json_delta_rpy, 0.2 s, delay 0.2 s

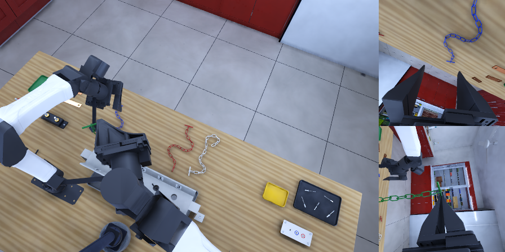R 203 53 1294, 78 62 -4, -2 8 100, 2. L 386 239 932, 40 -8 -91, -21 96 -18, 75. Camera 54 -198 1788, 42 14 -90, 42 -90 6

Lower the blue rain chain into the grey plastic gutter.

{"right": {"grip": 0.00}}
